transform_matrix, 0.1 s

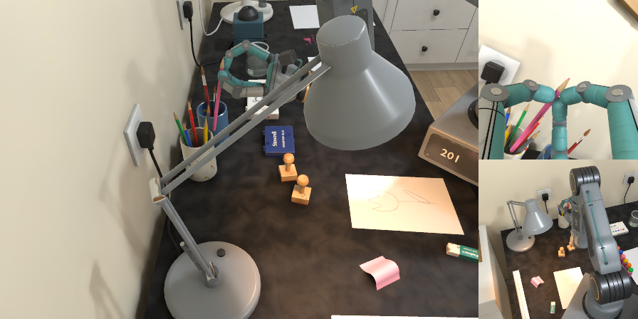R 422 -420 261, 62 -76 17, -78 -63 2, 5, tips 0 -13 132, 9 6 131, -5 5 132. Camera 801 68 624, -47 -55 -69, -73 68 -5
matrix: -0.093 -0.775 0.625 0.422 0.144 -0.631 -0.762 -0.420 0.985 0.019 0.171 0.261; gripper: 0.005; thumb: 0.000 -0.013 0.132; index: 0.009 0.006 0.131; middle: -0.005 0.005 0.132

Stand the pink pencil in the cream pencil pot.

matrix: -0.085 -0.768 0.635 0.427 0.155 -0.639 -0.753 -0.424 0.984 0.034 0.174 0.259; gripper: 0.000; thumb: 0.000 -0.011 0.131; index: 0.008 0.005 0.130; middle: -0.003 0.002 0.130
